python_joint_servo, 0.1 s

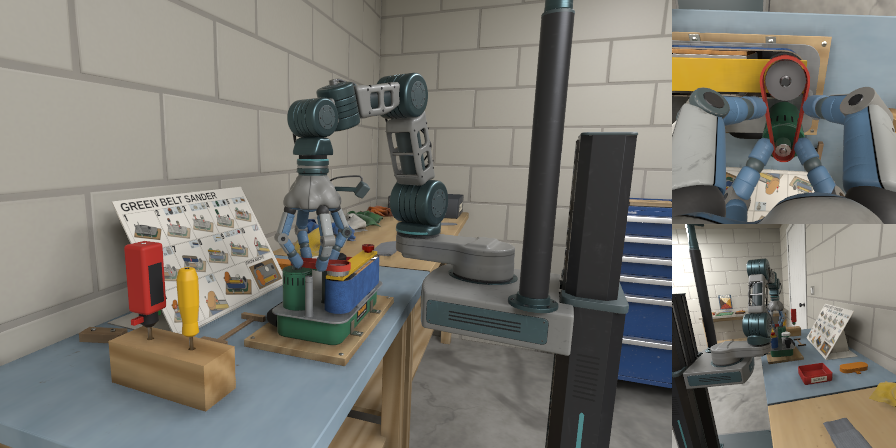R joints 4 -80 13 97 0 70 23, 321 352 167, 0 0 -100, 61 80 0, 48, tips 0 -37 157, 39 0 157, 0 30 157, -30 0 157. Torso joints 574. Base. Camera -93 1059 370, 45 -88 -17, -89 -46 1
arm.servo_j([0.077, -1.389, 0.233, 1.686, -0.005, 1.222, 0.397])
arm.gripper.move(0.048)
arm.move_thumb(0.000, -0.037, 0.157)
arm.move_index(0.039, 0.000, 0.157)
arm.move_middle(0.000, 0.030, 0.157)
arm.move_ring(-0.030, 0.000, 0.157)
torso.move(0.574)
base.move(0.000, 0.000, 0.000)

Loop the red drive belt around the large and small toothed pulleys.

arm.servo_j([0.080, -1.393, 0.239, 1.697, -0.003, 1.206, 0.397])
arm.gripper.move(0.033)
arm.move_thumb(0.000, -0.029, 0.154)
arm.move_index(0.028, 0.003, 0.154)
arm.move_middle(-0.004, 0.013, 0.150)
arm.move_ring(-0.014, 0.002, 0.151)
